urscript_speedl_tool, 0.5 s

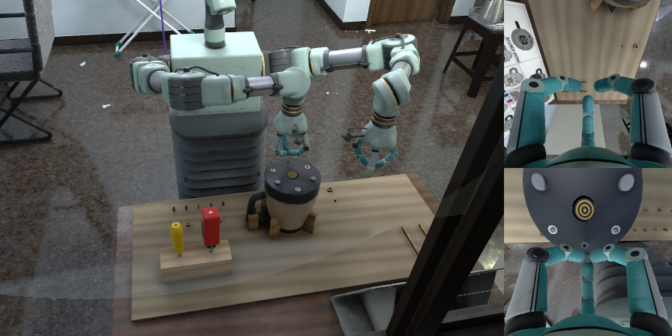R 124 809 1016, -1 100 0, -94 -1 34, 10, tips 0 -14 132, 11 6 133, -11 6 132. L 343 771 915, -1 100 0, -65 0 76, 22, tips 0 19 132, 16 -10 132, -16 -9 132. Base. Camera 1046, 2 65 76, 100 -3 0

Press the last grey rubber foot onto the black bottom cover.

speedl(in_tool([-0.001, 0.000, 0.005, 0.00, 0.00, 0.00]), a=5) # right
rq_move(255) # right
set_thumb([0.000, 0.000, 0.000]) # right
set_index([0.000, 0.000, 0.000]) # right
set_middle([0.000, 0.000, 0.000]) # right
speedl(in_tool([0.001, 0.000, 0.000, 0.00, 0.00, 0.00]), a=5) # left
rq_move(217) # left
set_thumb([0.000, 0.000, 0.000]) # left
set_index([0.000, 0.000, 0.000]) # left
set_middle([0.000, 0.000, 0.000]) # left
set_base([0.000, 0.000, 0.000])
